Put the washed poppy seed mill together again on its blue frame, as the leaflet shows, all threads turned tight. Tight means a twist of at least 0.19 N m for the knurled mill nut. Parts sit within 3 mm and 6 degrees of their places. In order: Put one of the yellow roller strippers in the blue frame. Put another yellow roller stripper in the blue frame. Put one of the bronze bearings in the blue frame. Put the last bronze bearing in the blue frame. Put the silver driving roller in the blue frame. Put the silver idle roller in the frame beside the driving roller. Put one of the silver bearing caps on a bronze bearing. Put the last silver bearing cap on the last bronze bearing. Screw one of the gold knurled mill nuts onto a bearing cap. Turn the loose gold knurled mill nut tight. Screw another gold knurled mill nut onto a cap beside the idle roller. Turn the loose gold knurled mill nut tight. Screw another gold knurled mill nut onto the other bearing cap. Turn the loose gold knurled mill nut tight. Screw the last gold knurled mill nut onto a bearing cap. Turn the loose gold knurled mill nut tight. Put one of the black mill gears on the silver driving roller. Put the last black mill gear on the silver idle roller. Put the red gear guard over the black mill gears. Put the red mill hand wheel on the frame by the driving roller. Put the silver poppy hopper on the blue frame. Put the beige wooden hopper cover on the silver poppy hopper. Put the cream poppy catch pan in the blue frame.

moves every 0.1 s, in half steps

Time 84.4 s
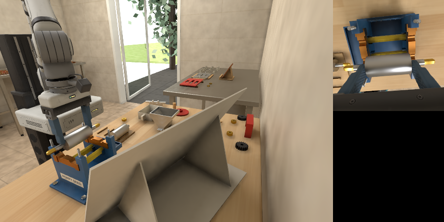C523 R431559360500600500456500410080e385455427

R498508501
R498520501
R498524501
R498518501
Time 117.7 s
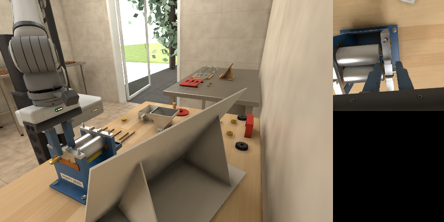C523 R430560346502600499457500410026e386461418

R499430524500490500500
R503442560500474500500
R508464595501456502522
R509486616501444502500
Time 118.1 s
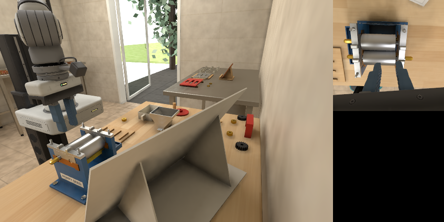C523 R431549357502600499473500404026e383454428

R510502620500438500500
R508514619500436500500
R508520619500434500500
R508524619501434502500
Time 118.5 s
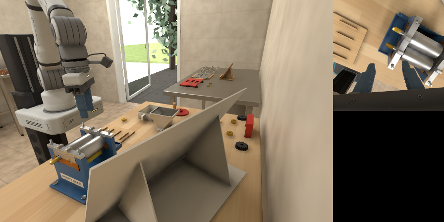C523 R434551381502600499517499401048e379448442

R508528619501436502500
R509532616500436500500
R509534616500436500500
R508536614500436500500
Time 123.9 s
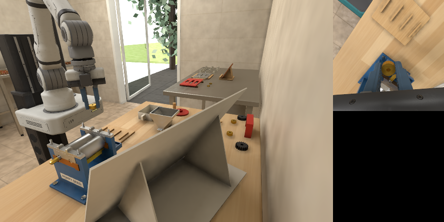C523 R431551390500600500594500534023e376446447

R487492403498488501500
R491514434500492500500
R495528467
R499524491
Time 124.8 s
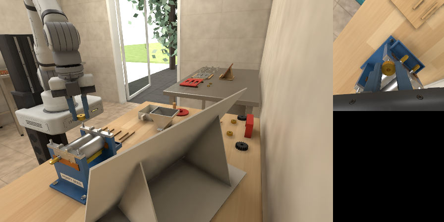C523 R429554376500600500592500540023e379449438

R500518500
R500522500
R500516500497500499500
R498510501
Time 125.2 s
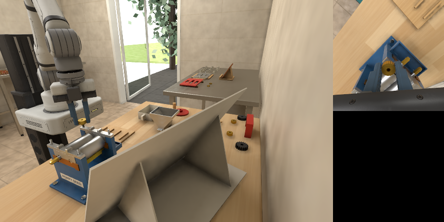C523 R429558376500600499592500540023e380450437

hold
hold
R500506500503500501500
R500510500
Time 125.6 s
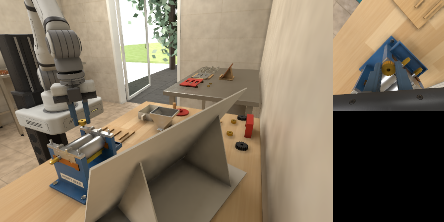C523 R429559376500600500592500540023e381450437

R500512500
R498510501500508500500
R499510503500548500500
R499510503500594500500
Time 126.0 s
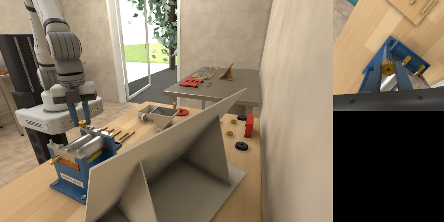C523 R429559376501600499598500520023e381450436

R499510503501622502500
R499510503503628501500
R499510503503630501500
R499508503501630502500
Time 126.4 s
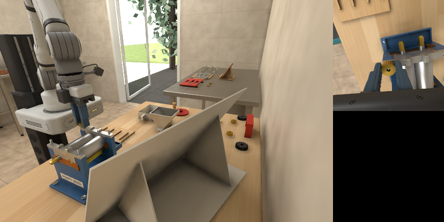C523 R429559376501600500577499437023e381450436

R499508503501630502500
R499508503503628501500
R499508503503628501500
R499508503501628502500
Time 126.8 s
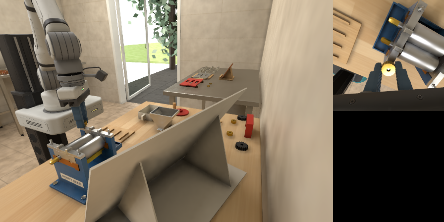C523 R429559375501600499500499400023e381450436

R499508503501630502500
R499508503503630501500
R499508503503630501500
R499508503503628501500
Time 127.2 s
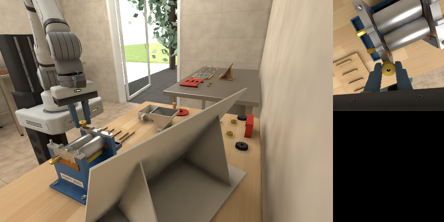C523 R429559375501600499422500438023e381450436

R499508503503628501500
R499508503503630501500
R499508503503630501500
R499508503501628502500
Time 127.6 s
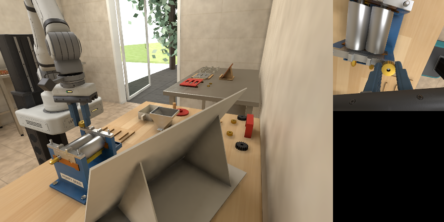C523 R429559375501600500402501522023e381450436

R499508503501628502500
R499508503501630502500
R499508503502630499500
R499508503502628499500
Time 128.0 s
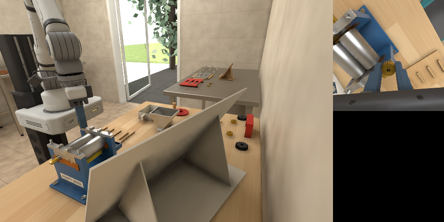C523 R429559375501600500456501590023e381450436

R499508503501628502500
R499508503501630502500
R499508503503630501500
R499508503503620501500
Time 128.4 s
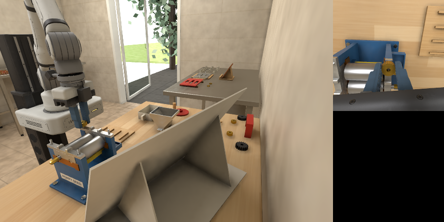C523 R429560376501600500542500591023e381450436

R499506503501580502500
hold
hold
hold
R499506503503500501510
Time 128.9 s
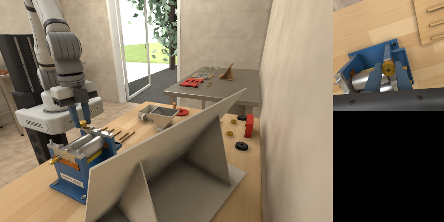C523 R429560376501600499562500578023e381450436

R499506503503500501509
R500506500500502500500
R500500500
R500498500500474500500
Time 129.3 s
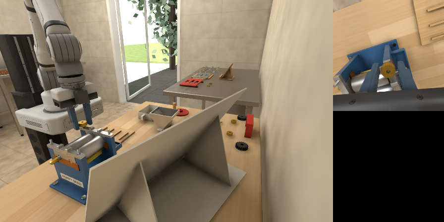C523 R429561376501600500563500578032e381450436

R500498500500424500500
R500500500500388500500
R498500501499374498500
R500500500499372498500
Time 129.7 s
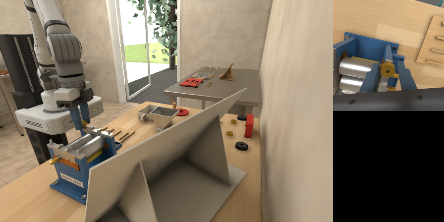C523 R429560376500600500502500600032e381450436

R500500500500372500500
R500500500500372500500
R500500500500372500500
R500502500502398499500
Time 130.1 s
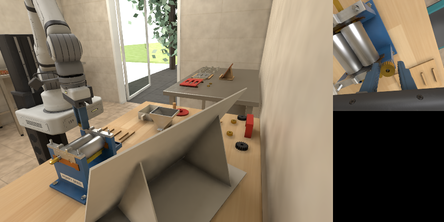C523 R429561376500600500423500564032e381450436

R500506500500446500500
R500508500500484500500
R500508500
R500508500
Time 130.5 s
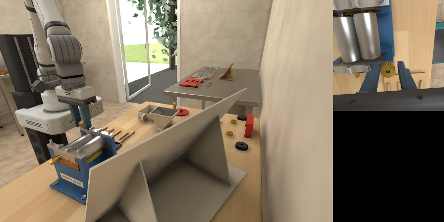C523 R429561376501600500410501543032e382450436

hold
hold
R500500500
R500494500
R500492500
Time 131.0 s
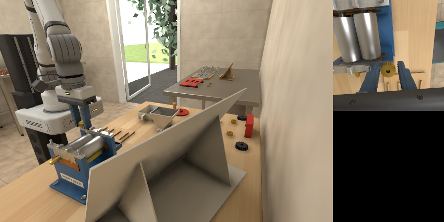C523 R429561376500600500410500544032e381450436

R498494501500492500500
R500498500500450500500
R500500500500404500500
R500500500500378500500
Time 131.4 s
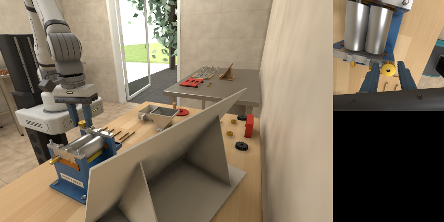C523 R429560376500600500400500501032e381450436

R498500501500374500500
R500500500500372500500
R500500500502372499500
R500500500502372499500
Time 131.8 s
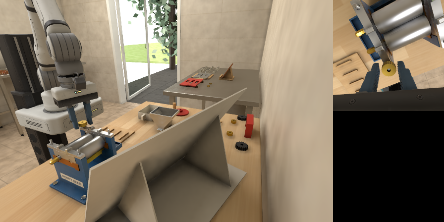C523 R429560376500600501436501423032e381450436

R500500500499372498500
R500500500499372498500
R500500500499372498500
R500500500500372500500
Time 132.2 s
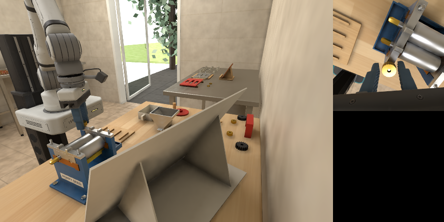C523 R429560376501600500520500402032e381450436

R500500500500372500500
R500498500500372500500
R500500500499372498500
R498500501499372498500
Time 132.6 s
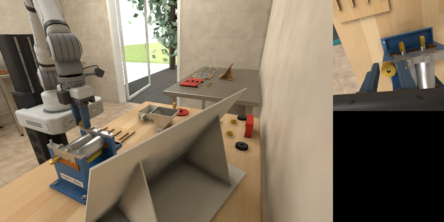C523 R429560376500600500589500454032e381450436

R498500501499372498500
R500498500500372500500
R500500500500380500468
R500500500500422500500
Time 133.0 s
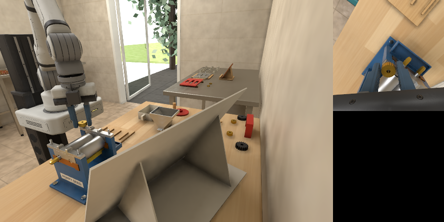C523 R429560376500600500593500537025e381450436

R500500500500468500500
hold
R500498500500508500500
R500498500500550500500
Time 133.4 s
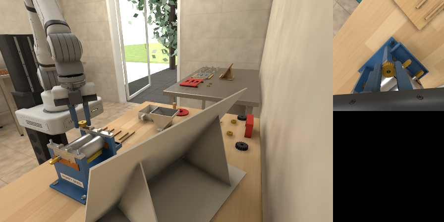C523 R429560376500600500592500538023e381450436

R500498500500596500500
R500498500500622500500
R500498500500628500500
R499498498500628500500
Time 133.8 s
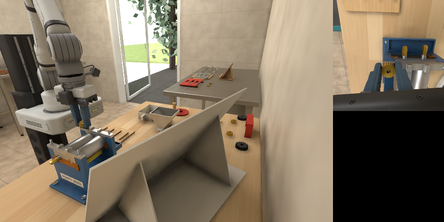C523 R429560376501600500590500457023e381450436

R497498499500628500500
R497498499501628502500
R497498499501628502500
R496498501501628502500
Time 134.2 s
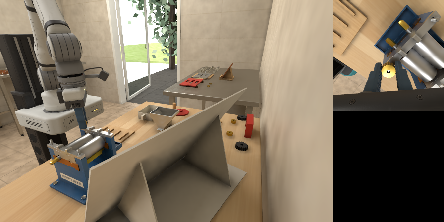C523 R429560376501600500523500403023e381450436

R497498502501628502500
R497498502501628502500
R497498502501628502500
R495498503501630502500
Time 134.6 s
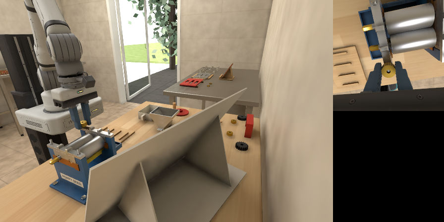C523 R429560375501600499438500421023e381450436

R496498505503630501500
R496498505503628501500
R496498505503628501500
R499498506503628501500
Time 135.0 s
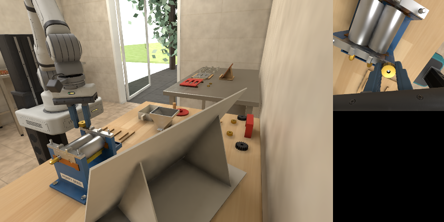C523 R429560375501600499400501499023e381450436

R499498506503628501500
R499498506503628501500
R499498506503628501500
R501498504503628501500
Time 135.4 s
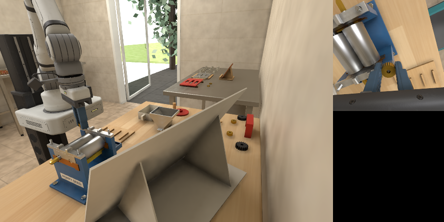C523 R429561375501600500437500578023e381450436

R501498504501628502500
R501498504501630502500
R502498503500630500500
R502498503500628500500
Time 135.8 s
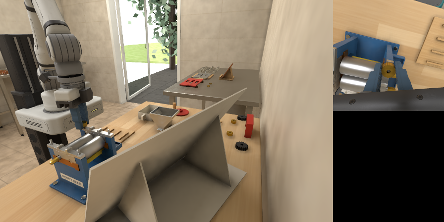C523 R429561376500600500522500598023e381450436

R502498503500620500500
R501498502500578500500
R501498502500532500500
hold
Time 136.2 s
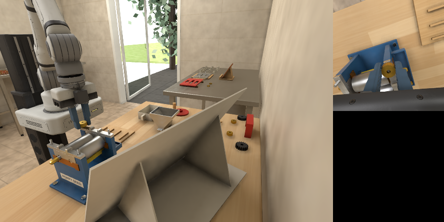C523 R429561376500600500563500578023e381450436

hold
R501498502500500500510
R501498502500500500509
hold
R500498500
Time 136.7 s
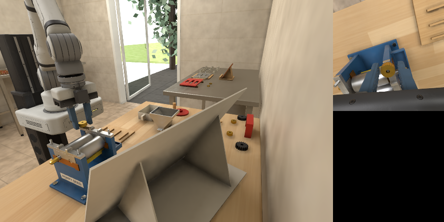C523 R429560376500600500563500578032e381450436

R499500498502492499500
R500500500502450499500
R500500500500404500500
R500498500500378500500
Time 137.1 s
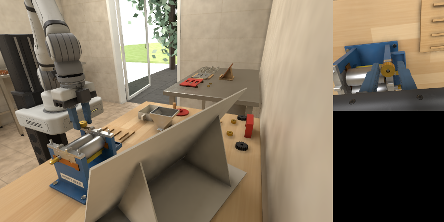C523 R429560376501600500535500594032e381450436

R500500500500372500500
R500500500499372498500
R500500500499372498500
R498498501500372500500
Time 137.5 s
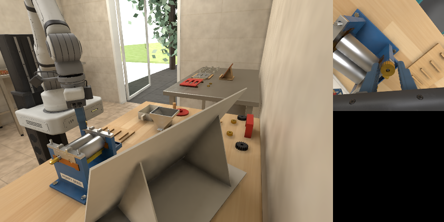C523 R429560376501600500449500586032e381450436

R500500500500372500500
R500500500500372500500
R500500500500372500500
R500500500500370500500
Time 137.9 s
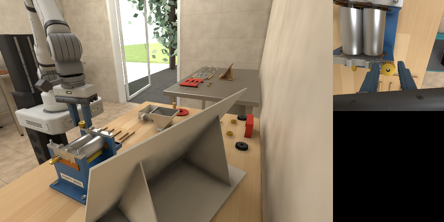C523 R429560376500600500401500514032e381450436

R500500500502370499500
R500500500502372499500
R500498500499372498500
R500500500499372498500
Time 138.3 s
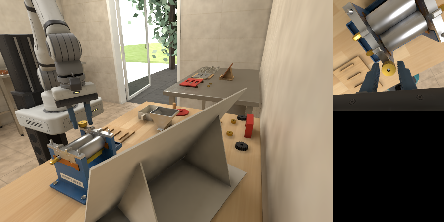C523 R429560376501600500428501431032e381450436

R498500501500372500500
R500500500500372500500
R500498500499372498500
R500498500499372498500
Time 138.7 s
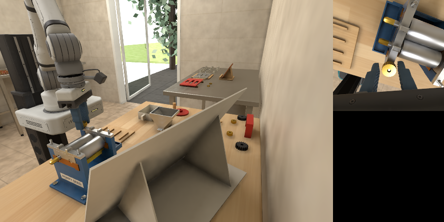C523 R429560376501600500509500400032e381450436

R498500501500372500500
R500500500500372500500
R500500500500372500500
R500500500499372498500
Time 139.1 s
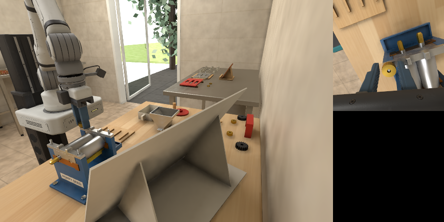C523 R429560376500600500583500445032e381450436

R500500500499372498500
R500500500499372498500
R500498500500380500468
R500500500500422500500
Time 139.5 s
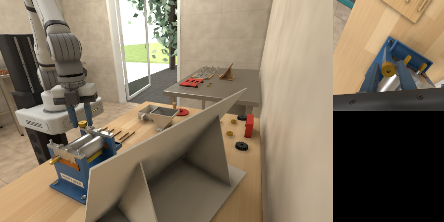C523 R429560376500600500596500529032e381450436

R500500500500468500500
hold
R500500500500508500500
R500500500500550500500
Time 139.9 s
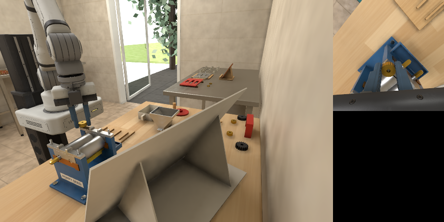C523 R429560376500600500591500541023e381450436

R500500500500596500500
R500500500500622500500
R500500500500628500500
R498500501500628500500
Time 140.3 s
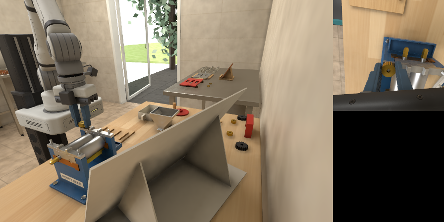C523 R429560376500600500594500467023e381450436

R498500501500628500500
R498500501501628502500
R498500501501628502500
R498500501501628502500
